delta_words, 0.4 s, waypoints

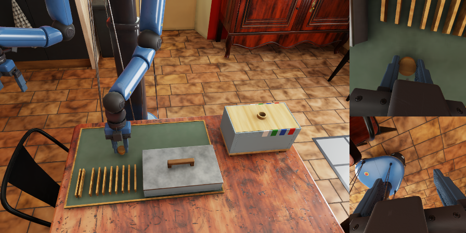R -666 641 802, 0 100 0, -100 0 8, 94. L -199 794 606, 2 99 -17, -99 0 -11, 32. Base. Camera 843, 2 70 71, 100 -2 0

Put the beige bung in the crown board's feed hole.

R right 0 L right 40 up 61 away 7 close 32 B500500500
